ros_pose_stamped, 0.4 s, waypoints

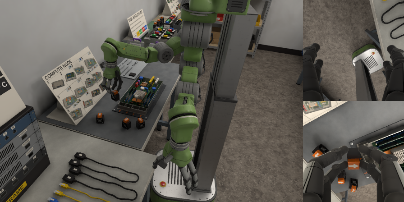R 478 55 135, 1 0 -100, -56 -83 -1, 19, tips 18 -17 146, 18 17 147, -18 19 147, -18 -19 147. L 114 607 179, 0 0 -100, 81 -58 0, 126, tips 18 74 147, 18 -74 147, -18 -74 147, -18 74 147. Base. Camera 157 1145 863, 8 -81 -58, -99 -12 4
right_pose: {position: {x: 0.4780, y: 0.0546, z: 0.1347}, orientation: {x: -0.956, y: 0.292, z: -0.003, w: 0.002}}
right_gripper: {position: 0.0185}
right_thumb: {thumb_x: 0.0183, thumb_y: -0.0173, thumb_z: 0.1462}
right_index: {index_x: 0.0184, index_y: 0.0172, index_z: 0.1468}
right_middle: {middle_x: -0.0184, middle_y: 0.0187, middle_z: 0.1472}
right_ring: {ring_x: -0.0184, ring_y: -0.0189, ring_z: 0.1470}
left_pose: {position: {x: 0.1144, y: 0.6073, z: 0.1791}, orientation: {x: 0.889, y: 0.457, z: 0.000, w: 0.002}}
left_gripper: {position: 0.1261}
left_thumb: {thumb_x: 0.0184, thumb_y: 0.0740, thumb_z: 0.1466}
left_index: {index_x: 0.0184, index_y: -0.0741, index_z: 0.1465}
left_middle: {middle_x: -0.0184, middle_y: -0.0741, middle_z: 0.1465}
left_ring: {ring_x: -0.0184, ring_y: 0.0741, ring_z: 0.1465}
base: {forward: 0.0000, left: 0.0000, turn_left: 0.000}

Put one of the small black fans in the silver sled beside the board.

right_pose: {position: {x: 0.3399, y: 0.0586, z: 0.1233}, orientation: {x: -0.992, y: 0.124, z: 0.004, w: -0.002}}
right_gripper: {position: 0.0186}
right_thumb: {thumb_x: 0.0183, thumb_y: -0.0171, thumb_z: 0.1462}
right_index: {index_x: 0.0184, index_y: 0.0178, index_z: 0.1465}
right_middle: {middle_x: -0.0184, middle_y: 0.0126, middle_z: 0.1441}
right_ring: {ring_x: -0.0184, ring_y: -0.0118, ring_z: 0.1449}
left_pose: {position: {x: 0.1145, y: 0.6072, z: 0.1792}, orientation: {x: 0.889, y: 0.457, z: 0.000, w: 0.002}}
